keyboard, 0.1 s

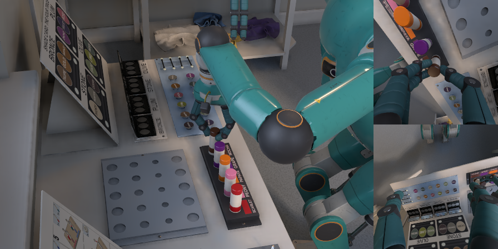R 126 561 1182, 0 100 0, 0 0 -100, 126, tips 0 -75 146, 12 74 147, -12 74 147. L 67 741 957, 4 100 -1, -94 5 33, 13, tips 0 15 145, 12 -15 146, -12 -16 146. Camera 816, 0 60 80, 100 0 0

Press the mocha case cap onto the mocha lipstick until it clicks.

L> f3 x13 thumb 0 7 4 index 0 -6 3 middle 0 -5 2
